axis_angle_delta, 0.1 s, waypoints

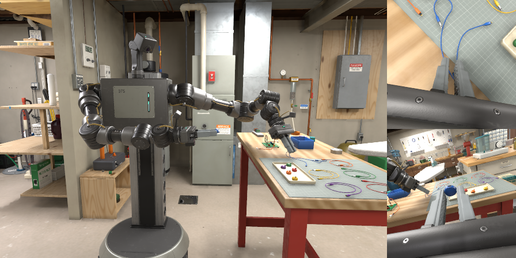R 460 406 986, 8 99 9, 100 -8 -1, 19. L 316 756 886, 52 36 -78, 57 -82 0, 10. Camera 1358 374 1144, -99 -5 -16, -5 100 0

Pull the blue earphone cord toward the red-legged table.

right position: 0.0 0.0 0.0; rotation: -0.86 -0.30 0.41 0.4; gripper: 0.0
left position: 0.0 0.0 0.0; rotation: -0.68 -0.64 -0.36 0.2; gripper: 2.2
